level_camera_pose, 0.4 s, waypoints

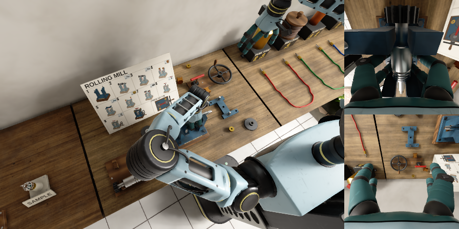R 351 520 545, 0 100 0, -90 0 -43, 112, tips 19 -66 131, 19 66 131, -19 66 131, -19 -66 131. L 108 763 307, 0 100 -1, -43 1 90, 35, tips 19 25 130, 19 -26 130, -19 -26 130, -19 25 130. Base. Camera 915, 3 91 40, 100 -4 0
R588630386500600500410500457112t500500500i500500500m500500500r500500500 L527691327500600499457501590035t500500500i500500500m500500500r500500500 B500500500

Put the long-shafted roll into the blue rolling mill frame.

L527701327500600499456500590020t500470486i500545473m500545473r500456474
